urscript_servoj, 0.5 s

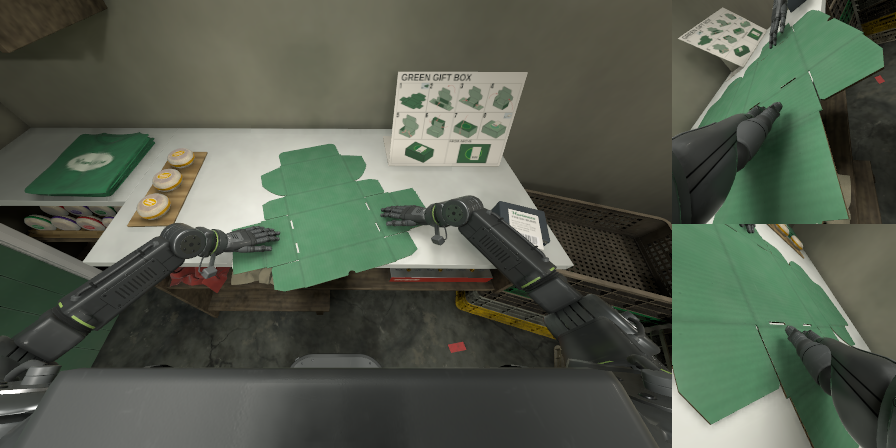R joints 25 46 -37 94 67 -54 -29, 511 -217 805, 3 1 -100, 63 77 2, 27, tips 47 87 63, 23 122 79, 2 132 81, -15 123 81, -33 101 75. L joints 7 59 -30 109 71 -47 -29, 426 244 805, 2 -2 -100, -61 80 -3, 27, tips 47 -87 63, 23 -121 79, 5 -133 81, -15 -123 80, -33 -103 71. Torso joints 739. Base. Head 0 55. Camera 123 0 1398, 57 0 -82, 0 -100 0
servoj([0.4308, 0.7957, -0.6433, 1.6388, 1.1645, -0.9431, -0.4995]) # right
rq_move(168) # right
set_thumb([0.047, 0.087, 0.063]) # right
set_index([0.023, 0.122, 0.079]) # right
set_middle([0.002, 0.132, 0.081]) # right
set_ring([-0.015, 0.123, 0.081]) # right
set_little([-0.033, 0.101, 0.075]) # right
servoj([0.1275, 1.0222, -0.5186, 1.9063, 1.2386, -0.8273, -0.4983]) # left
rq_move(170) # left
set_thumb([0.047, -0.087, 0.063]) # left
set_index([0.023, -0.121, 0.079]) # left
set_middle([0.005, -0.133, 0.081]) # left
set_ring([-0.015, -0.123, 0.080]) # left
set_little([-0.033, -0.103, 0.071]) # left
set_torso([0.739])
set_base([0.000, 0.000, 0.0000])
set_head([0.0001, 0.9601])

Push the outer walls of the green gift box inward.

servoj([0.2048, 0.9204, -0.6372, 1.9873, 0.9847, -0.9053, -0.2377]) # right
rq_move(217) # right
set_index([0.023, 0.120, 0.082]) # right
set_middle([0.007, 0.120, 0.094]) # right
set_ring([-0.014, 0.120, 0.084]) # right
set_little([-0.034, 0.103, 0.072]) # right
servoj([-0.0130, 1.1776, -0.4549, 1.9144, 1.3962, -0.7354, -0.6126]) # left
rq_move(218) # left
set_thumb([0.047, -0.088, 0.063]) # left
set_index([0.022, -0.120, 0.082]) # left
set_middle([0.003, -0.120, 0.095]) # left
set_ring([-0.015, -0.120, 0.083]) # left
set_base([0.000, 0.000, 0.0004])
